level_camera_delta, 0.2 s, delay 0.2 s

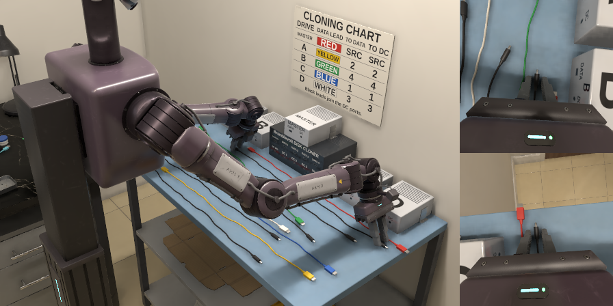R 417 975 1139, 25 90 -35, -81 0 -59, 22. L 13 975 1674, -26 91 33, 79 0 61, 21. Base. Camera 995, -1 52 86, 100 1 0

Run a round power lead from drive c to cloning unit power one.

R500503500500500500500 L500503499500500500500 B500500500
